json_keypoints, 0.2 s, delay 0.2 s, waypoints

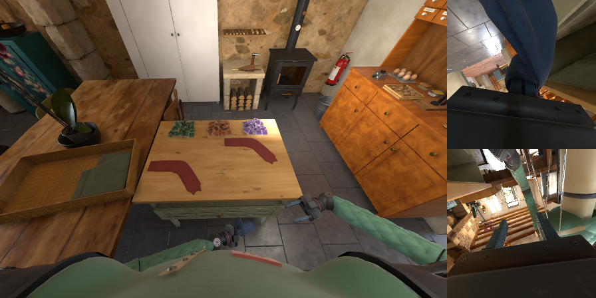R 366 -330 848, -28 96 0, -96 -28 1, 59. L 345 -130 611, 37 -85 -37, 78 7 62, 4. Base. Head 0 50. Camera 133 -5 1609, 64 0 -77, 0 -100 0
{"right": {"points": [399.8, -445.6, 848.1, 404.2, -319.2, 847.6, 328.0, -341.5, 848.1]}, "left": {"points": [300.9, -27.5, 655.5, 354.5, -128.9, 618.2, 336.2, -130.5, 603.6]}, "base": [0.0, 0.0, 0.000], "head": [-0.002, 0.872]}

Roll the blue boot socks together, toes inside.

{"right": {"points": [399.4, -445.2, 848.1, 403.9, -318.8, 847.7, 327.6, -341.1, 848.1]}, "left": {"points": [298.9, -27.8, 654.7, 346.3, -132.6, 619.2, 340.1, -127.3, 601.0]}, "base": [0.4, 0.0, 0.000]}
